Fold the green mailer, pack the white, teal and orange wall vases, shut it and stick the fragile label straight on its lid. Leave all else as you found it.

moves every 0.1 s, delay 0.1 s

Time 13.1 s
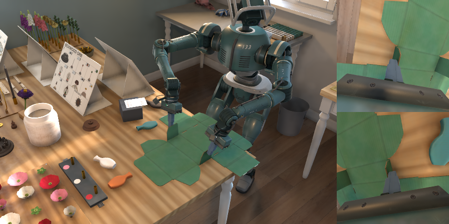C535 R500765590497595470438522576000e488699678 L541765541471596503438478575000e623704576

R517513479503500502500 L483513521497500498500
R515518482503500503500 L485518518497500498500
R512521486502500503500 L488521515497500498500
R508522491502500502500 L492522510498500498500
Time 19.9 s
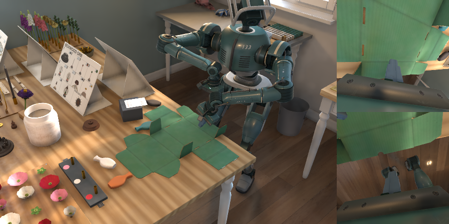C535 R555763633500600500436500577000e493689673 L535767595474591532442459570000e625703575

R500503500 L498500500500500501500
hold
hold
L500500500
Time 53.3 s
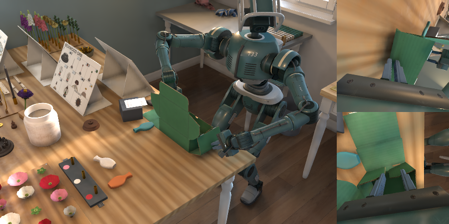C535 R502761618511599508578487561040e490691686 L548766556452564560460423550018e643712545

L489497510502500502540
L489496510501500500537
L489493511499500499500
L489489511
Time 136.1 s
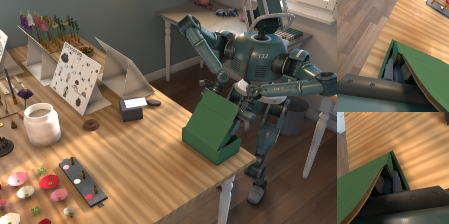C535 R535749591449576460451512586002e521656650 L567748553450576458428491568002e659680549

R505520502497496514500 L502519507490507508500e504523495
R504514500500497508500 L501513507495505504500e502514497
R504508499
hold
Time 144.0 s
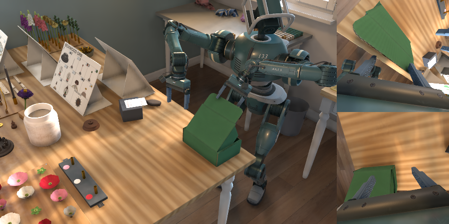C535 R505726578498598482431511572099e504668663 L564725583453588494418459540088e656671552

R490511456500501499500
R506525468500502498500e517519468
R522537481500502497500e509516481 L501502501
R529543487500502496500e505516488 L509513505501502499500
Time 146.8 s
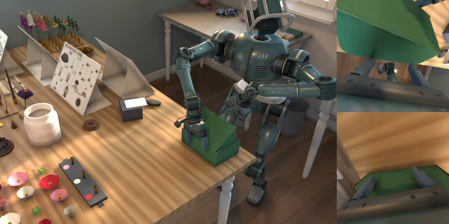C535 R529766554512598483440521577099e516692635 L566753584459590515441462571088e656684548

L492496494511495490500
L501497501511490491500
L506500505511488491500
L502507505512490493500
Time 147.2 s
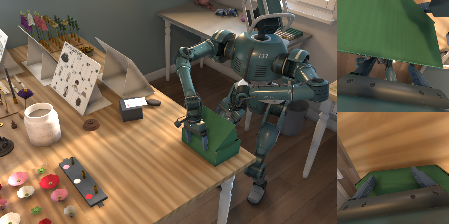C535 R529766554512598483440521577099e516692635 L562751581472592528432460561088e649687548

L496515503513493496500
L496521503512497500500e499522497
L500524501509502502500e501520498
L509519501506510500500
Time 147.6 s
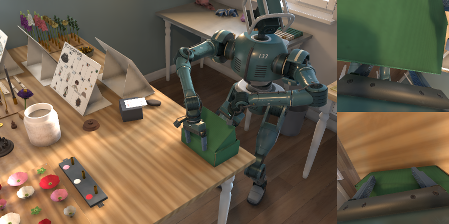C535 R527765554511598483441521578099e516692635 L562756584474588541424455547088e649692547

L516511500503516497500
L517509498500517494500
L516515497497515491500
L515523495494514490500
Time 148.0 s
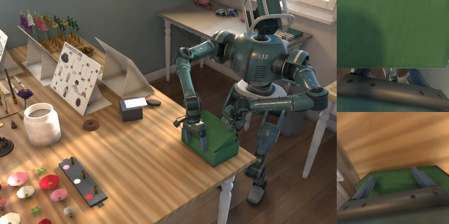C535 R527765554511598482442521579099e516692635 L569762585482587545432456559088e650696547

L513527494492513490500
L510526492491510489500
L506520491490507490500
L503513491490504490500e478493505
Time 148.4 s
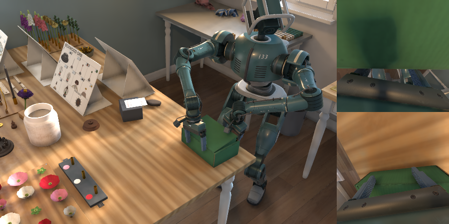C535 R527765554511598482442521579099e516692636 L575772583501594535438473574088e644697548

L502508492491503491500e477492506
L500504493495502494500
hold
L497500497
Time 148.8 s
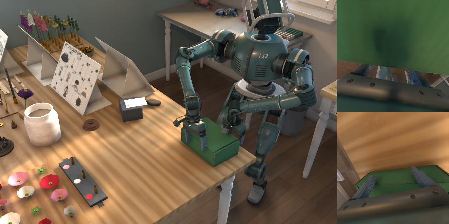C535 R527765554511598482442521579099e516692635 L578776581511597522438489578088e638694549

hold
L497498498
L498492499499501501500
L499484501497500505500
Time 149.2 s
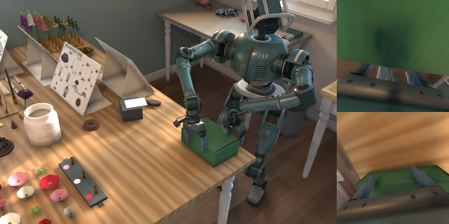C535 R528765554511598483442521579099e516692635 L578776581511597521438490578088e638694549

L499477504497498510500
L498473508498496514500
L498474511498494517500
L499478514498494518500
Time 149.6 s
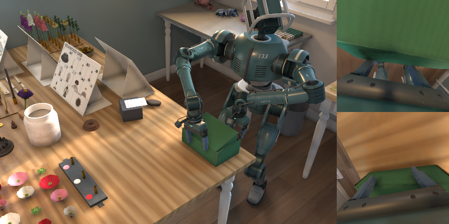C535 R529766554513598483440521577099e516692635 L577766583492598517437482576088e646689548

L501484516497494517500e524490500
L502487517497494517500e521492501
L502487517497494517500
L502488515498494515500
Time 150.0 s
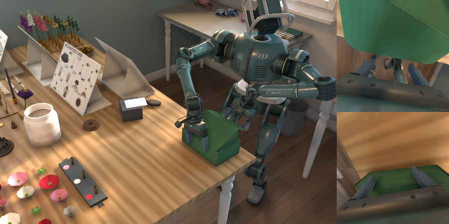C535 R529766554513598483440521577099e516692635 L577759590465593510437469571088e657684548

L501492510499496510500
L501497505
L500500501500500501500
hold
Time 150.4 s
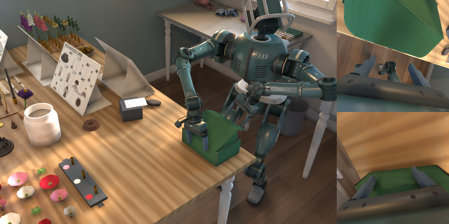C535 R529766554513598483440521577099e516692635 L578757594454588507438462569088e661685548

hold
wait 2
L490495491
L481490482500501500500
L482490484500502502500
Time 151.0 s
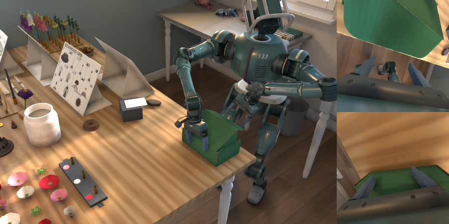C535 R529766554513598483440521577099e516692635 L575755591454588507438462569088e661684548

L487493489
L488497490500502500500e493496501
L484500487501503498500
L485500487503505497500
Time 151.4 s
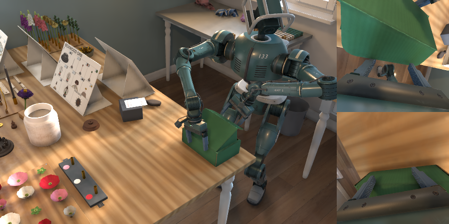C535 R529766554513598483440521577099e516692635 L569753586453588509441462571088e658683548

L487498488505505496500
L487496488505505494500
L486497488505504493500
L490498492503503496500
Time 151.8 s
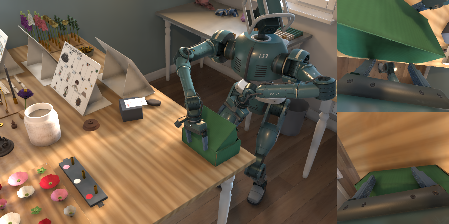C535 R529766554513598483440521577099e516692635 L563752581460590517443461572088e655684548

L495499496
L498500499500501500500
hold
L500500500500500500500
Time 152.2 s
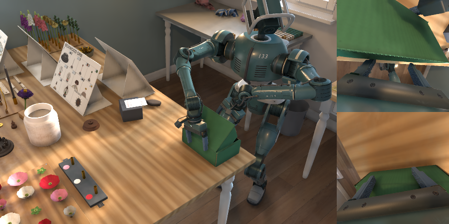C535 R529766554513598483440521577099e516692635 L561751579464591521443461572088e651686548

hold
L500500500501499499500
L498499499505496495500
L498498499509493491500
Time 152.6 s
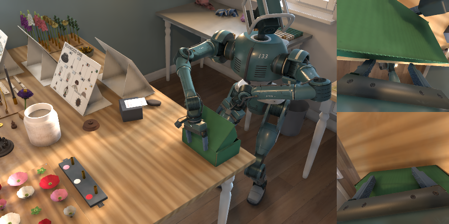C535 R529766554513598483440521577099e516692635 L561751579465591522441461571088e651686548

L502498502510490490500
L506501505511488491500e499500500
L502508505512490493500e497507499
L496516503513494495500e494516498
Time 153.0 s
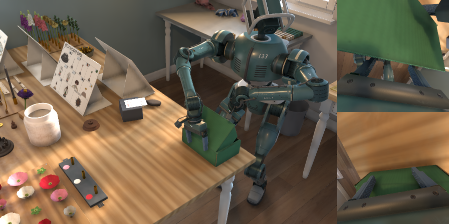C535 R529766554513598483440521577099e516692635 L562751581474591532427459555088e649686548

L496521503511498498500
L498526501509500501500
L498523499508502501500
L497515496
